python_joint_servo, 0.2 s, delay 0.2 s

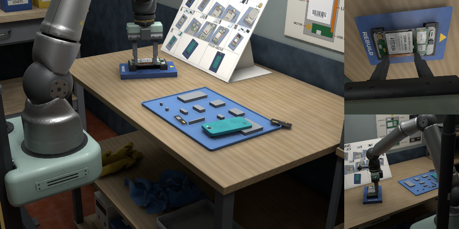R joints -9 22 27 109 -13 53 -23, 438 232 56, -1 -3 -100, 91 -42 0, 52. Torso joints 381. Camera -277 -1045 531, 49 77 -42, 84 -54 0
arm.servo_j([-0.149, 0.377, 0.469, 1.910, -0.230, 0.930, -0.405])
arm.gripper.move(0.052)
torso.move(0.381)

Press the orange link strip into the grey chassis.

arm.servo_j([-0.092, 0.284, 0.452, 1.962, -0.146, 0.934, -0.361])
